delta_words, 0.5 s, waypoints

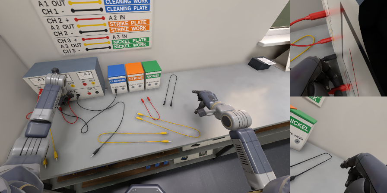R 275 475 423, -15 87 47, 0 -48 88, 72, tips 15 -12 123, 16 105 124, 6 44 74, -10 40 66, -21 39 60. L -486 547 514, 19 84 50, 90 -35 26, 0, tips 16 -37 106, 18 -56 109, 7 -45 63, -10 -43 56, -22 -42 51. Base. Head 0 46. Camera 584, 0 72 70, 100 0 0

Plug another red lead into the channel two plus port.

R left 1 down 1 away 1 tipaway 0 close 1t500500500i500500500m500500501r500500501l500500500 L up 1 near 1 tipaway 0t506478485i505521484m500500501r500500501l500500500 B500500500 E500500
